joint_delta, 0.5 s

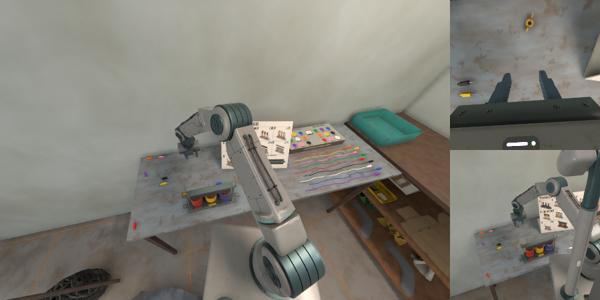R joints -30 54 18 81 -27 42 40, 540 410 118, 13 4 -99, 34 -94 0, 48. Torso joints 602. Base. Head 6 49. Camera 1 158 810, 66 7 -75, 10 -99 0

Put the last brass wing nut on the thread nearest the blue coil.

R499638481260507558464500 B500500500 E501500
